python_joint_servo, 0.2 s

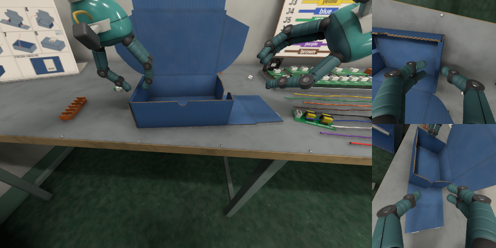R joints 45 80 -43 115 107 -34 13, 470 -182 932, 34 72 -61, 85 4 53, 52, tips 0 -35 145, 12 34 146, -12 34 146. L joints 58 41 -35 109 61 -101 -25, 476 121 897, 17 -16 -97, -7 98 -18, 30, tips 0 24 145, 12 -23 147, -12 -23 146. Torso joints 467. Base. Head 0 42. Camera 191 0 1023, 74 0 -67, 0 -100 0
right.servo_j([0.780, 1.391, -0.746, 2.011, 1.861, -0.600, 0.220])
right.gripper.move(0.052)
right.move_thumb(0.000, -0.035, 0.145)
right.move_index(0.012, 0.034, 0.146)
right.move_middle(-0.012, 0.034, 0.146)
left.servo_j([1.019, 0.717, -0.608, 1.901, 1.062, -1.756, -0.431])
left.gripper.move(0.030)
left.move_thumb(0.000, 0.024, 0.145)
left.move_index(0.012, -0.023, 0.147)
left.move_middle(-0.012, -0.023, 0.146)
torso.move(0.467)
base.move(0.000, 0.000, 0.000)
head.move(0.000, 0.734)

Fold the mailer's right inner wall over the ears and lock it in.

right.servo_j([0.684, 1.358, -0.633, 1.912, 2.030, -0.714, -0.260])
left.servo_j([1.119, 0.730, -0.718, 1.918, 1.106, -1.760, -0.048])
left.move_thumb(0.000, 0.023, 0.145)
left.move_index(0.012, -0.023, 0.146)
left.move_middle(-0.012, -0.022, 0.146)
torso.move(0.468)
head.move(0.002, 0.734)
